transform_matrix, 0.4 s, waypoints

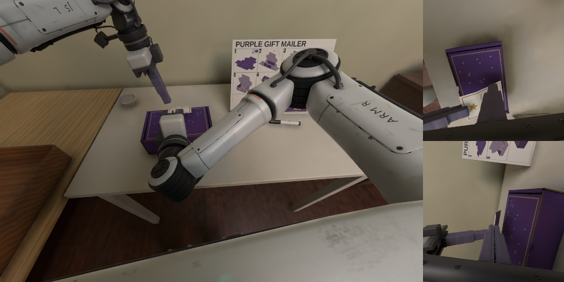R 502 20 938, 96 -5 -26, -26 1 -97, 0. L 585 61 940, -1 -18 -98, 100 -5 0, 0. Base. Camera 144 -14 1236, 61 -12 -78, -19 -98 0
right matrix: -0.049 -0.261 0.964 0.502 -0.999 0.014 -0.047 0.020 -0.001 -0.965 -0.261 0.938; gripper: 0.000
left matrix: 0.048 0.999 -0.005 0.585 0.983 -0.049 -0.176 0.061 -0.176 0.003 -0.984 0.940; gripper: 0.000
base: 0.000 0.000 0.000

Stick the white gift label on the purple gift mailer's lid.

right matrix: -0.057 -0.261 0.964 0.491 -0.998 0.016 -0.055 0.017 -0.001 -0.965 -0.261 0.896
left matrix: 0.052 0.999 -0.008 0.578 0.983 -0.053 -0.173 0.004 -0.173 0.002 -0.985 0.902
